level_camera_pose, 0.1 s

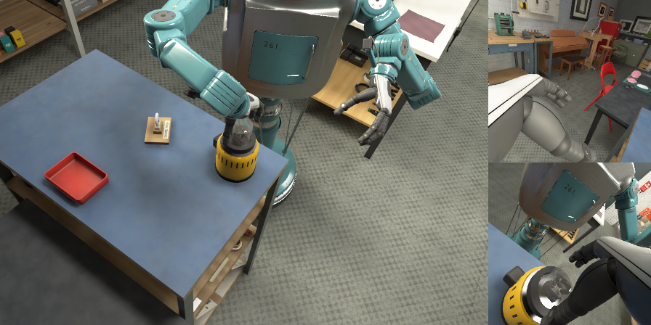R 62 683 614, 0 100 0, 61 0 79, 96, tips 15 -9 124, 21 103 125, 4 105 126. L 331 639 608, -68 64 -35, -46 0 89, 84, tips 15 3 124, 21 -97 125, 4 -96 125. Base. Camera 851, 8 80 59, 99 -10 0
R515671404500600500561500579096t500500500i500500500m500500500 L583660402432564465454500589084t500500500i500500500m500500500 B500500500

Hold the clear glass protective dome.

R514662403504600499580498560096t500497499i500503500m500502500 L571660403429564470461500592084i500500499
